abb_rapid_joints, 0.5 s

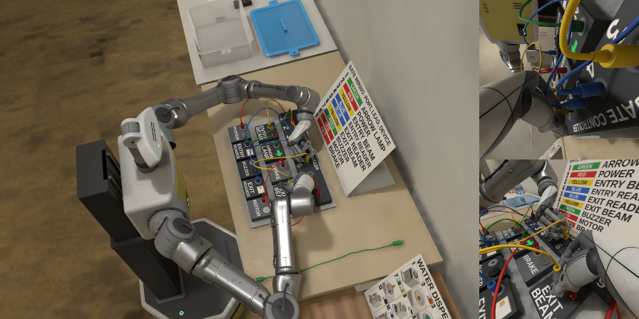R joints 51 57 -52 131 74 -49 56, 510 -31 885, -38 48 -79, 81 59 -2, 2, tips 18 38 122, 19 63 123, 7 49 67, -11 47 60. L joints 53 42 -34 96 122 -82 -120, 599 48 890, 23 -75 -63, 94 33 -5, 2, tips 17 -37 122, 19 -61 124, 7 -49 68, -11 -47 60. Torso joints 604. Base. Camera 319 -890 2399, 2 56 -83, 97 -22 -13
T_ROB_R: MoveAbsJ [51.0,57.1,-52.3,130.6,74.3,-48.9,56.1], vmax, fine, tool0;
T_ROB_R: g_MoveTo 1.6;
T_ROB_R: Set_thumb [17.6,37.9,122.1];
T_ROB_R: Set_index [18.8,62.8,123.3];
T_ROB_R: Set_middle [7.3,48.7,67.2];
T_ROB_R: Set_ring [-10.8,46.9,60.1];
T_ROB_L: MoveAbsJ [52.9,41.8,-33.6,96.4,121.8,-82.2,-120.1], vmax, fine, tool0;
T_ROB_L: g_MoveTo 2.1;
T_ROB_L: Set_thumb [17.4,-36.7,122.3];
T_ROB_L: Set_index [19.0,-61.2,123.5];
T_ROB_L: Set_middle [6.9,-48.9,67.6];
T_ROB_L: Set_ring [-10.8,-47.1,60.3];
Set_torso [604.3];
Set_base [0.0,0.0,0.0];

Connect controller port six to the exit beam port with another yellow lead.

T_ROB_R: MoveAbsJ [50.6,56.6,-53.0,130.1,73.7,-48.9,55.7], vmax, fine, tool0;
T_ROB_R: g_MoveTo 0.4;
T_ROB_R: Set_thumb [19.1,51.4,117.5];
T_ROB_R: Set_index [21.3,49.8,117.3];
T_ROB_R: Set_middle [7.3,48.1,67.4];
T_ROB_R: Set_ring [-10.8,46.8,59.7];
T_ROB_L: MoveAbsJ [52.3,41.4,-33.8,95.9,121.2,-82.3,-121.1], vmax, fine, tool0;
T_ROB_L: g_MoveTo 0.0;
T_ROB_L: Set_thumb [18.3,-48.9,118.1];
T_ROB_L: Set_index [21.2,-50.6,118.1];
T_ROB_L: Set_middle [6.9,-48.8,67.1];
T_ROB_L: Set_ring [-10.8,-47.1,59.5];
Set_base [0.2,-0.1,0.0];
